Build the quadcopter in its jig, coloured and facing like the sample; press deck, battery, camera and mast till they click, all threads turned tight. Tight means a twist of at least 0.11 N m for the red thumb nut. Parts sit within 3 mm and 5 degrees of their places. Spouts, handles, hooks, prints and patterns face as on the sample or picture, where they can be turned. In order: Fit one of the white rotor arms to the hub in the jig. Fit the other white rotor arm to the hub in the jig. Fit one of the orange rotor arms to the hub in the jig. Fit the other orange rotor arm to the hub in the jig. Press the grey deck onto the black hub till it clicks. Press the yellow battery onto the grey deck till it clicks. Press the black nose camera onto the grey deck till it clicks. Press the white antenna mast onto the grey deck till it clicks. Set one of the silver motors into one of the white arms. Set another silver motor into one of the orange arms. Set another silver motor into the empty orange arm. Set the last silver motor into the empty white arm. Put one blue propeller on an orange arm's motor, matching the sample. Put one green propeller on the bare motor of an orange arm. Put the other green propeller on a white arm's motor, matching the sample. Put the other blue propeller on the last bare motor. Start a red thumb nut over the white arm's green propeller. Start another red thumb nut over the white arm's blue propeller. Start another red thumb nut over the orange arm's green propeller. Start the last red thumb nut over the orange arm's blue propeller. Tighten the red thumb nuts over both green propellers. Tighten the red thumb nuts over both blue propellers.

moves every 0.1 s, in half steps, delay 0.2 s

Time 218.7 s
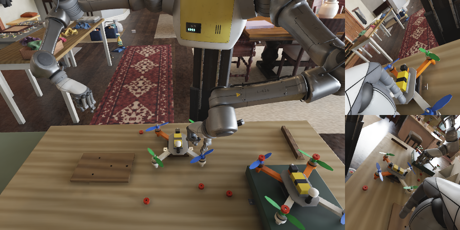C537 R403630429501600500597499477015t515529634i516573636m507547580r490544571e382541507 L519651393497600502553503415014t515471634i516428635m506454579r489457571e611568378

hold
hold
L503502500
hold
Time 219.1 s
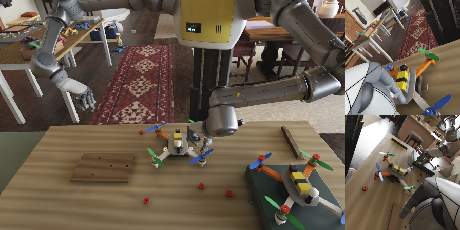C537 R403630429501600500597499476015t515529634i516573636m507547580r490544571e382541507 L519651393497600502553503415014t515471634i516428635m507453580r489457571e611568379

hold
hold
L501498502t500501501i500498501m500500501
Lt498508502i500489502m500499508
Lt496521502i501477502m499491531
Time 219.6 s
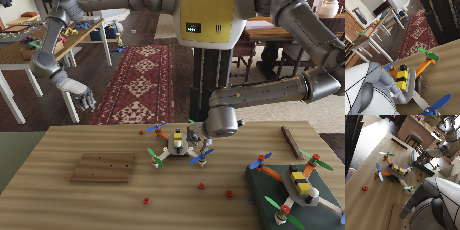C537 R403630429501600500597499476015t515529634i516573636m507547580r490544571e382541507 L520651393497600502553503415014t515471634i516428635m507453580r489457571e611568379

Lt495532500i504469500m498463550
Lt495531497i508472497m499440543
Li507484497m501452522
Li505493498m502471503
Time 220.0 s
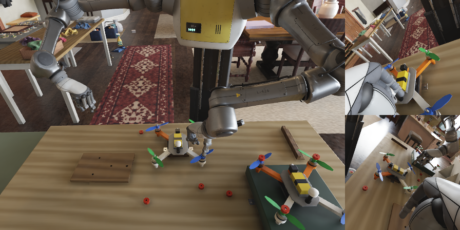C537 R403630429501600500597499476015t515529634i516573636m507547580r490544571e382541507 L519651393497600502553503415065t511497636i519399637m505433624r489457571e611568379

Lm501487500
hold
Lt500498501i500497499m500501501
L493502493500490500500t501494501i500501500m500508500
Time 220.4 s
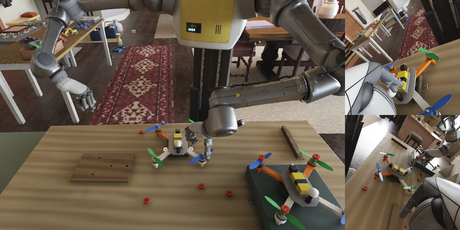C537 R403630429501600500597499477015t515529634i516573636m507547580r490544571e382541507 L519651393497600502553503415104t509510633i525390636m507389635r489457571e611568379

L476506480500474500500t501491501i500505500m500511500
L453510465500454500500t502490501i500507500m500511500
L437514452499434498500t501493500i501505498m500511500
L424518441497422500500m500511500
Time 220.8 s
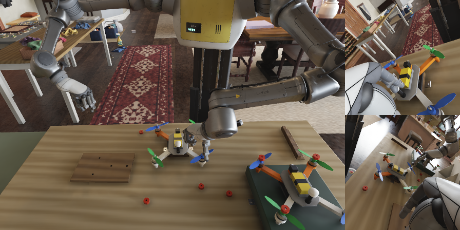C537 R403630429501600500597499476015t515529634i516573636m507547580r490544571e382541507 L516652390497600502563503423091t510504634i525396637m506398635r489457571e610570379

L419520440498420501500t501498498i500504499m500511500
L419520440498420501500t501495499i500506500m500511500
L419518440498418501500t501491500i500509500m500511500
L417518438497418500500t502490500i500510500m500511500
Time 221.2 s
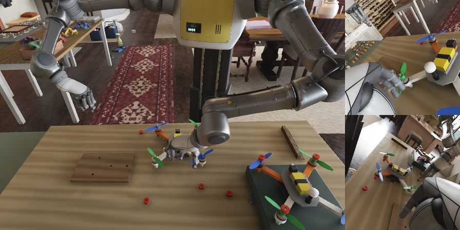C537 R403630429501600500597499476015t515529634i516573636m507547580r490544571e382541507 L499657377499600501595501469074t511497634i526402635m506412635r489457571e603579381

L419520437496416501500t502489500i500511500m500505500
L420526439496418501500t502489500i500511500m500504500
L423534442497420500500t502489500i500511500
L440542457497438500500t501492500i500505500
